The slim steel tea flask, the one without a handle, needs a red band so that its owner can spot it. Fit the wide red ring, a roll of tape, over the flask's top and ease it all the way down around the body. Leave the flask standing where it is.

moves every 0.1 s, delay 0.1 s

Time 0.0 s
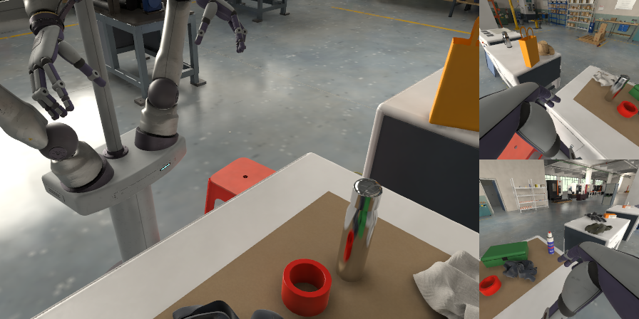C534 R418584435555582488474503404106t516488636i528615637m505616638r482616634 L485583520495582443404480479106t517512636i528385637m505384638r482384634

hold
Rt500498500i500503499m500501500
Rt500491496i501512494m500507496r500503498
Rt499482491i502519489m500517490r499508495
Rt502477484i503524480m500524482r498517489
Rt504481486i502517485m500522482r497524482
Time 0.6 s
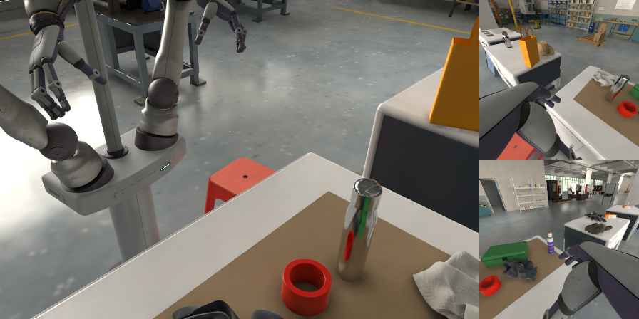C534 R418584435555582488474503404106t516475630i530630629m505628631r482622630 L485583520495582443404480479106t517512636i528385637m505384638r482384634

Rt502489489i501508491m500513488r498517486
Rt497495494i501504495m500506494
Rr499506494
Rt499499499
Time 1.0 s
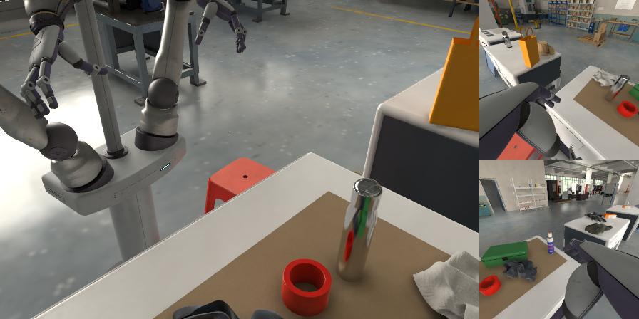C534 R418584435555582488474503404106t517459616i532643616m506646616r480642614 L485583520495582443404480479106t517512636i528385637m506384638r482384634

R501501500r500503497
R504503501501498501500
R510507503502496501500
R517511505503494502500
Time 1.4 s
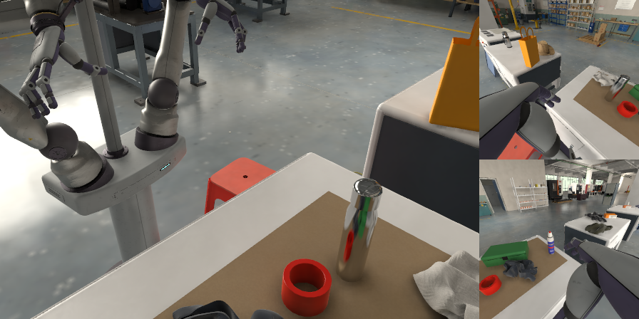C534 R419585435555583490476504403106t517459616i532645614m505646615r479646611 L485583520495582443404480479106t517512636i528385637m506384638r482384634

R523516507504491503500
R529522509505488503500
R533526509506487502500
R537530510508486501500
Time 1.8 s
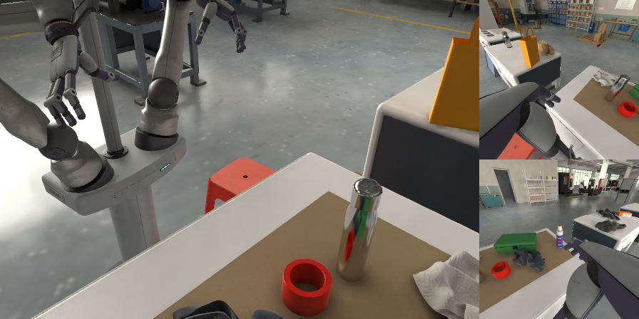C534 R430593439552585503490510401106t517459616i532645614m505646615r479646611 L485583520495582443404480479106t517512636i528385637m506384638r482384634

R539532510509485500500
R540534509510485498500
R540535507511486496500
R539534503511487494500
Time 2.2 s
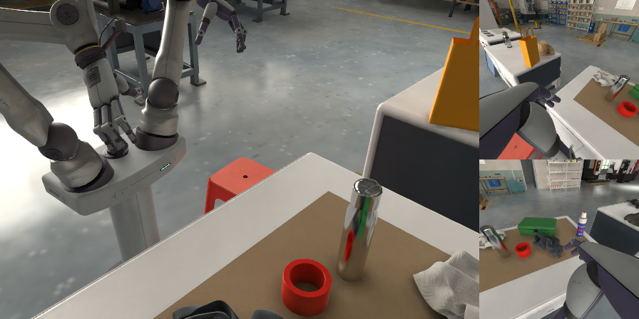C534 R447607444550583526511524404106t517459616i532645614m506646615r479646611 L485583520495582443404480479106t517512636i528385637m506384638r482384634

R538532499510488491500
R535530493509491488500
R531528487508494487500
R527525481507497486500
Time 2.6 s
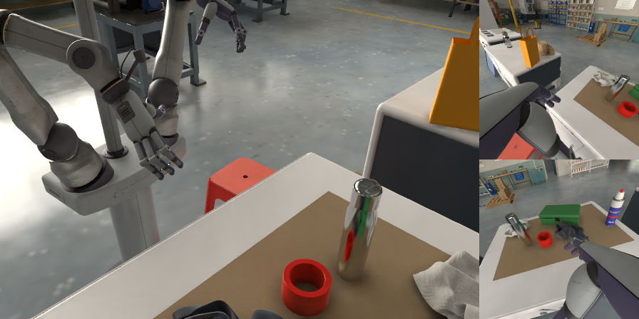C534 R463621444555570546530535411106t517459616i532645614m505646615r479646611 L485583520495582443404480479106t517512636i528385637m505384638r482384634

R523522475505500485500
R518520471503503485500
R512518467501505486500
R507516465500506487500
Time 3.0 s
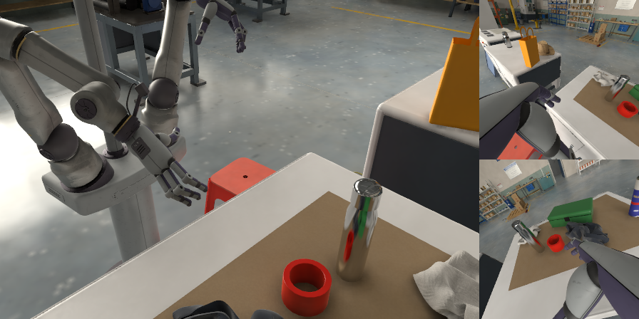C534 R472628435566555551537534414106t517459616i532645614m506646615r479646611 L485583520495582443404480479106t517512636i528385637m506384638r482384634

R502514464498507489500
R499511467497507491500
R497509472497506493500
R497508478498506494500
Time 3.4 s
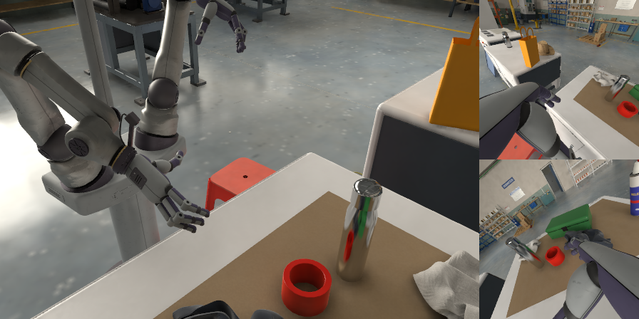C534 R474635419580543542534526410106t517459616i532645614m506646615r479646611 L485583520495582443404480479106t517512636i528385637m505384638r482384634

R497506486499504496500
R498503493499502498500
hold
hold
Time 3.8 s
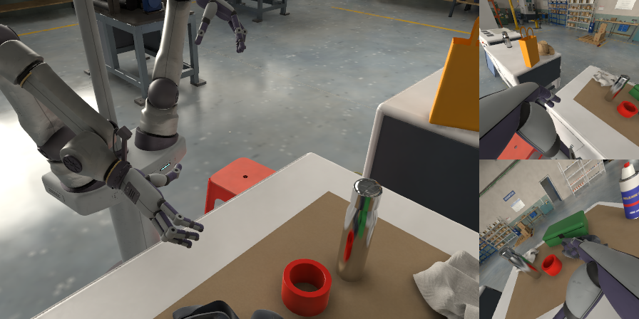C534 R473636413584540538531522408106t517459616i532645614m505646615r479646611 L485583520495582443404480479106t517512636i528385637m506384638r482384634

R516495494499503495500t500501500i500499501m500498502r500499501
R532490488497506490500t500505504i499493507m500492507r501493507
R540489485495509489500t500509508i499488511m500487511r501488511
R541489483494512488500t500511509i499489510m500489509r501488510
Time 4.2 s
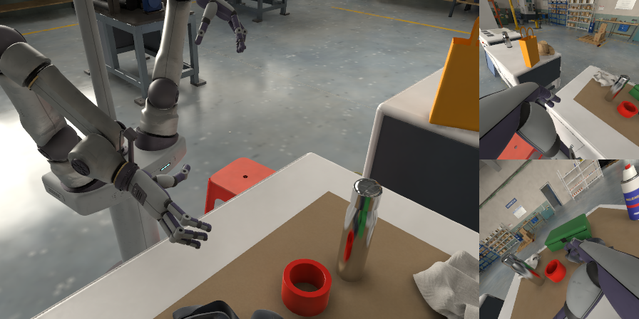C534 R482634409589533531527516405106t517462618i531640619m505641620r480642615 L485583520495582443404480479106t517512636i528385637m506384638r482384634

R541493483494514489500t500506505i500498501m500499500r501495505
R537497485494515491500t500499499i500499501m500499501r500499501
R532502488494517493500t500501501i500498502m500498502r500499501
R529506491495518495500t500503502i500499500m500499500
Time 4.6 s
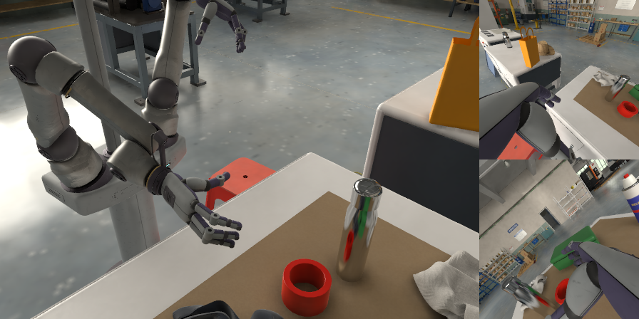C534 R499630401597521509508504400106t517468623i531634624m506635625r481634622 L485583520495582444404480479106t517512636i528385637m506384638r482384634

R524511494496518498500t500511506i500493503m500496501
R519515497496518501500t500499499i500499501m500499501
R515519502497518503500t500500501i500499501m500500501
R512523506499518504500t500508504i500495502m500498501
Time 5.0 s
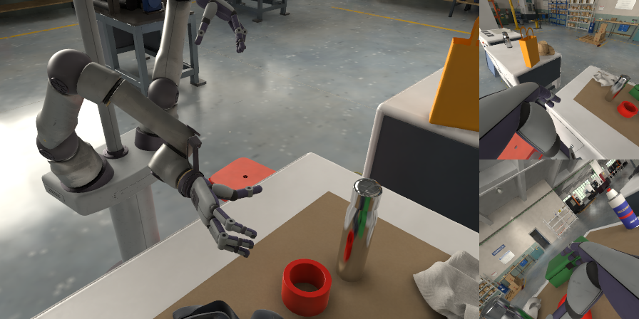C534 R509636398596520482482497402106t517473627i530630627m506632627r481632623 L485583520495582444404480479106t517512636i528385637m505384638r482384634

R509526509500518506500t500520508i500489504m500493501
R505527512501517508500t500516507i500491504m500494502
R503527515501515509500t500489495i501507498m500503500
R501525516502513509500
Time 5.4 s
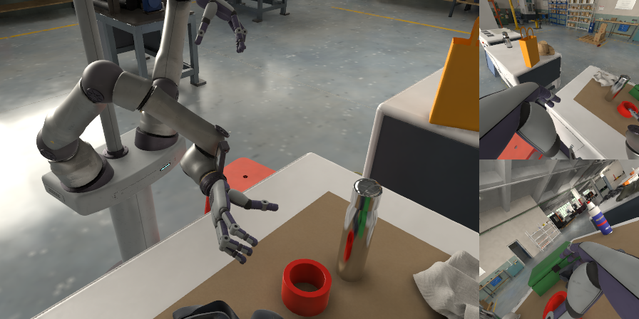C534 R511647402586529458457494410106t517489634i529621630m505627628r481632623 L485583520495582444404480479106t517512636i528385637m505384638r482384634

R500521515502510507500
R499516512502507505500i500502499
R500509506501503503500
hold
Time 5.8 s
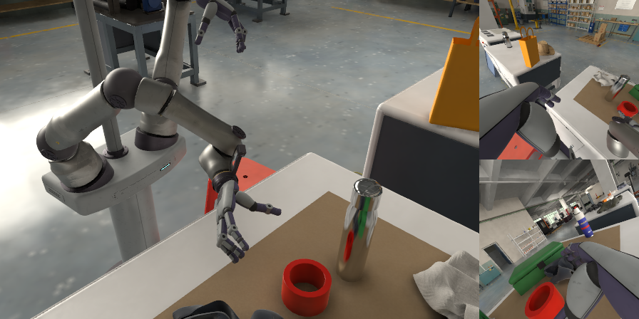C534 R511656407576538448447492416106t517472627i530631627m506632627r481632623 L485583520495582444404480479106t517512636i528385637m505384638r482384634

R500501500
hold
R499499501t500503501i500497502m500497502r500497502
R494494506500502500500t500505503i499494504m500495504r501495504
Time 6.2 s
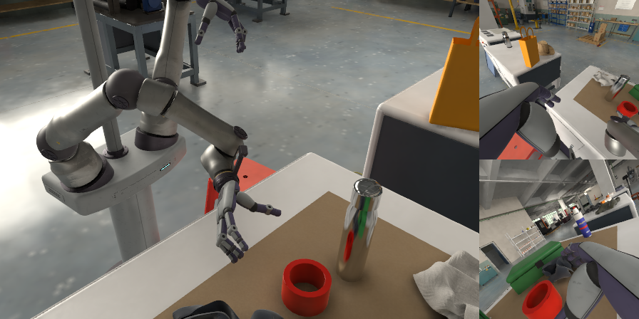C534 R511656407576539447446491416106t517472627i530630627m506632628r481632624 L485583520495582443404480479106t517512636i528385637m505384638r482384634

R490490511500503500500
R495494509500504500500i499495503m500495503r500496503
R504504501500504499500t500501500i500496503m500495503r500495503
R515515490499505499500t500501500
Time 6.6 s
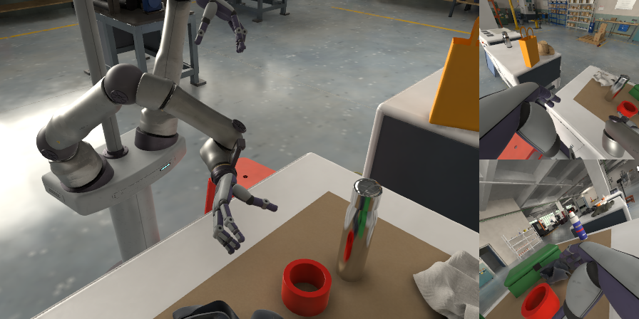C534 R509655410573538443442491419106t517476629i529623632m506625632r481625628 L485583520495582443404480479106t517512636i528385637m506384638r482384634

R523521481499506499500t500503501
R527525477499506499500t500503502m500501500
R526524476499505499500t500504502i500497501m500498501
R525524476499503499500t500499500i500500499m500500501
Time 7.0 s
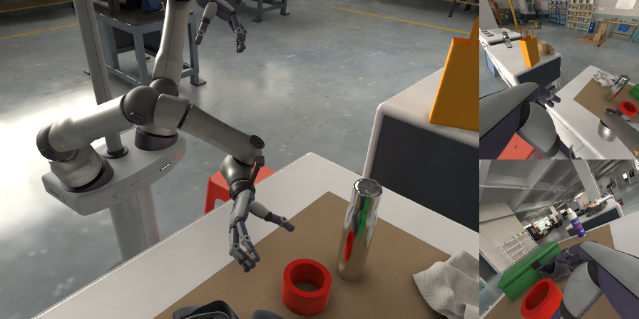C534 R519665401568537437435491425106t517480631i529621634m506623634r482623629 L485583520495582443404480479106t517512636i528385637m506384638r482384634

R524522478499502499500t500502500i500498500m500499500
R521520480t500500501i500502499m500501499
R518516483t500500501i500501500
R514512486
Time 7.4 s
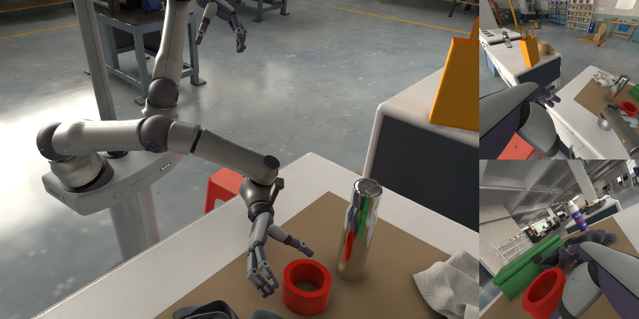C534 R529673392567536435433491426106t517480632i529622633m506623633r482623629 L485583520495582443404480479106t517512636i528385637m505384638r482384634

R511509490
R505505494
hold
hold
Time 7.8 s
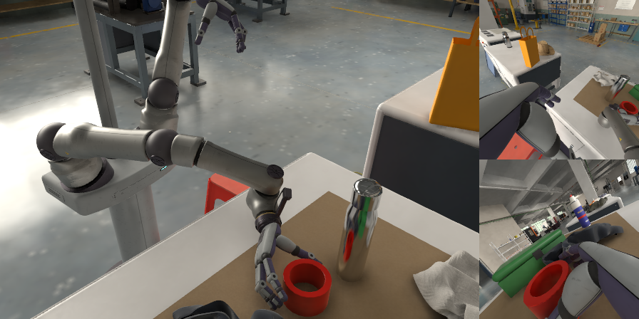C534 R531676389567536435433491426106t517480632i529622633m505623633r482623629 L485583520495582443404480479106t517512636i528385637m506384638r482384634

hold
Rt500508504i499495503m500495503r500496503
Rt500513505i499490505m500490505r501490504
Rt500514504i499489504m500489504r501489504
Rt500512502i499489502m500489502r501489502
